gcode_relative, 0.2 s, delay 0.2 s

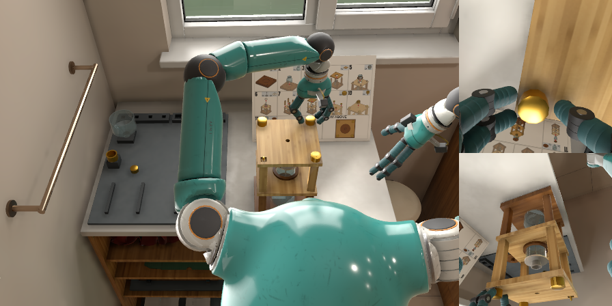R 328 -171 1133, 14 53 -84, -97 24 0, 126, tips 0 -75 146, 12 74 147, -12 74 147. L 466 5 1108, 2 0 -100, -24 97 -1, 32, tips 0 25 146, 12 -24 146, -12 -24 146. Base. Camera -471 95 1971, 67 10 -74, 11 -99 -4

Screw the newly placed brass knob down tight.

T2 G91 G1 X0.0 Y0.0 Z1.1 A0.0 B0.0 C0.0 S19.3
T2 M100 (thumb) 0.0 -1.8 0.6
T2 M100 (index) 0.0 2.4 0.0
T2 M100 (middle) 0.0 2.4 0.0
